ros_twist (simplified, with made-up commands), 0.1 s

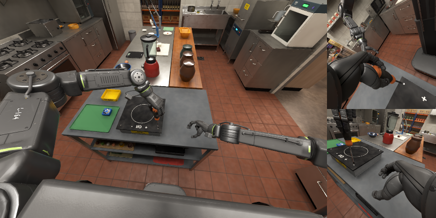R 418 -116 173, -13 51 -85, 97 25 1, 44, tips 12 11 104, 20 67 105, 5 68 105, -8 34 55, -18 33 50. L 460 80 261, 0 0 -100, 43 90 0, 24, tips 12 -19 104, 20 -54 105, 5 -58 105, -9 -36 47, -18 -35 43. Base. Head 6 52. Camera 130 7 722, 62 6 -78, 10 -99 0

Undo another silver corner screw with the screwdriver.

right_twist: {linear: {x: 0.000, y: 0.000, z: 0.000}, angular: {x: 0.00, y: 0.00, z: 0.00}}
right_gripper: {position: 0.044}
right_thumb: {thumb_x: 0.000, thumb_y: 0.000, thumb_z: 0.000}
right_index: {index_x: 0.000, index_y: 0.000, index_z: 0.000}
right_middle: {middle_x: 0.000, middle_y: 0.000, middle_z: 0.000}
right_ring: {ring_x: 0.000, ring_y: 0.000, ring_z: 0.000}
right_little: {little_x: 0.000, little_y: 0.000, little_z: 0.000}
left_twist: {linear: {x: -0.006, y: -0.001, z: -0.012}, angular: {x: 0.00, y: 0.00, z: 0.00}}
left_gripper: {position: 0.009}
left_thumb: {thumb_x: 0.000, thumb_y: 0.000, thumb_z: 0.000}
left_index: {index_x: 0.000, index_y: 0.000, index_z: 0.000}
left_middle: {middle_x: 0.000, middle_y: 0.000, middle_z: 0.000}
left_ring: {ring_x: 0.000, ring_y: 0.000, ring_z: 0.000}
left_little: {little_x: 0.000, little_y: 0.000, little_z: 0.000}
cmd_vel: {linear: {x: 0.000, y: 0.000}, angular: {z: 0.00}}
head: {pan: 0.00, tilt: 0.00}
